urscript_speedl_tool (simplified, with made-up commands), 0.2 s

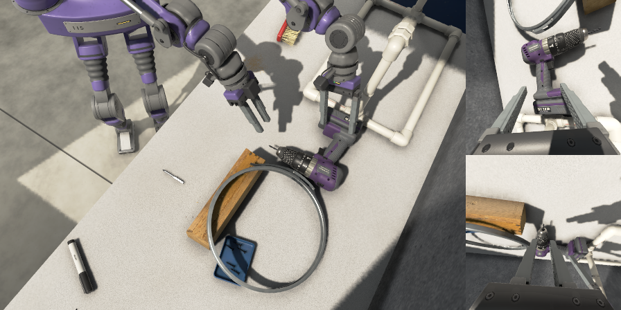R 97 806 496, 49 82 -29, 51 0 86, 26. L 293 817 502, 13 90 -42, -73 37 57, 70. Camera 927, 2 89 45, 100 -3 0

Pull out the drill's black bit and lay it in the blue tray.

right: speedl(in_tool([0.000, 0.002, 0.001, 0.00, 0.00, 0.00]), a=5)
right: rq_move(173)
left: speedl(in_tool([0.004, -0.001, 0.008, 0.00, 0.00, 0.00]), a=5)
left: rq_move(32)
